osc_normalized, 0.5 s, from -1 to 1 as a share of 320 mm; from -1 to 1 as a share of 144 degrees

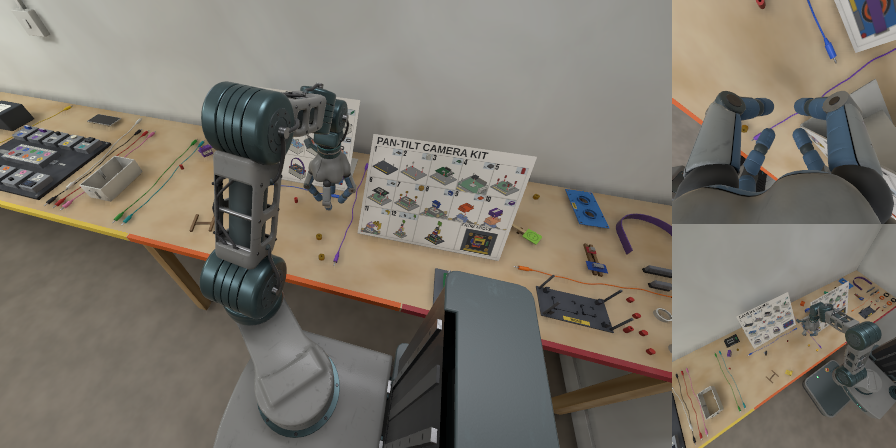R 138 -484 120, 0 0 -100, -99 -14 0, 44, tips 0 -31 157, 32 0 157, 0 31 157, -32 0 157. Base. Head -74 50. Camera -40 89 720, 17 -61 -77, -96 -27 0

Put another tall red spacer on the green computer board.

[0.302, -0.147, -0.047, 0.000, 0.002, 0.101, 0.45, 0.000, 0.000, 0.000, 0.000, 0.000, 0.000, 0.000, 0.000, 0.000, 0.000, 0.000, 0.000, 0.000, 0.000, 0.000, 0.000, 0.000]
